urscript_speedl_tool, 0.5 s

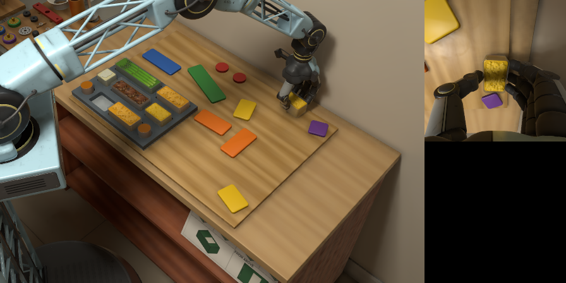R 292 1181 1225, 0 100 0, 75 0 66, 48, tips 0 -36 176, 30 35 178, 0 35 178, -30 34 178. Base. Camera 1243, 1 75 66, 100 -2 0

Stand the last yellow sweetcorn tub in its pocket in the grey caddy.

speedl(in_tool([0.060, -0.065, -0.148, 0.00, 0.00, 0.00]), a=5)
rq_move(200)
set_thumb([0.000, 0.000, 0.000])
set_index([0.000, 0.000, 0.000])
set_middle([0.000, 0.000, 0.000])
set_ring([0.000, 0.000, 0.000])
set_base([0.000, 0.000, 0.000])
